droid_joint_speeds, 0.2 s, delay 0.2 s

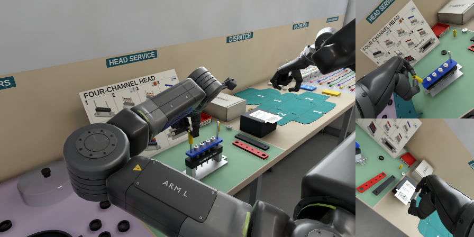R joints 106 83 -64 106 92 -86 13, 445 -421 1051, 0 0 -100, 98 18 0, 13, tips 17 27 106, 18 67 108, 6 43 74, -10 40 66, -21 39 59. L joints 115 29 -86 109 72 -80 75, 503 20 1011, 3 -9 -100, -99 16 -4, 3, tips 17 -33 107, 18 -57 108, 6 -45 63, -10 -43 56, -22 -42 51. Torso joints 198. Base. Camera -10 476 1390, 70 -57 -43, -64 -77 -4

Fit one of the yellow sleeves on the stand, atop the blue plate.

[0.00, 0.00, 0.00, 0.00, 0.00, 0.00, 0.00, 0.86, 0.000, 0.000, 0.000, 0.000, 0.000, 0.000, 0.000, 0.000, 0.000, 0.000, 0.000, 0.000, 0.000, 0.000, 0.000, -0.12, 0.01, -0.06, 0.06, -0.15, 0.06, 0.07, 1.00, 0.000, 0.000, 0.000, 0.000, 0.000, 0.000, 0.000, 0.000, 0.000, 0.000, 0.000, 0.000, 0.000, 0.000, 0.000, 0.000, 0.000, 0.000, 0.00]
